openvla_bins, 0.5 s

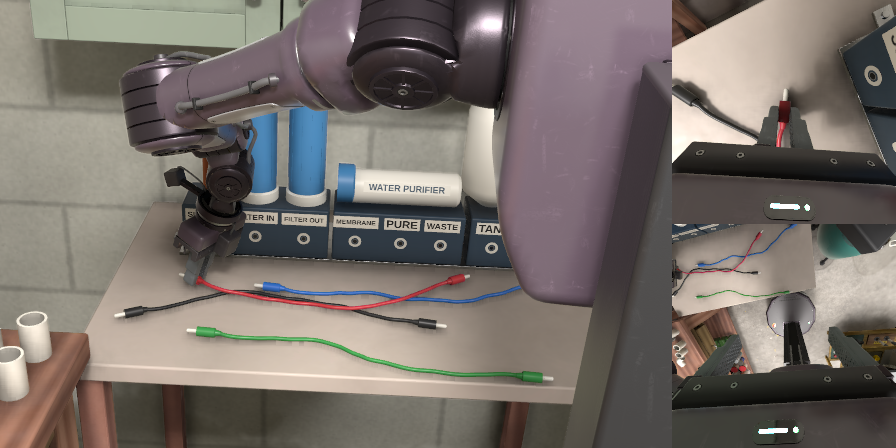R 288 -324 906, -4 90 44, 99 10 -10, 110. L -226 80 1316, -34 74 57, 53 -35 77, 13. Base. Camera 686, 4 -90 -44

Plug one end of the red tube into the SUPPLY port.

128 128 128 128 128 128 255 129 93 120 128 174 154 1 128 128 128
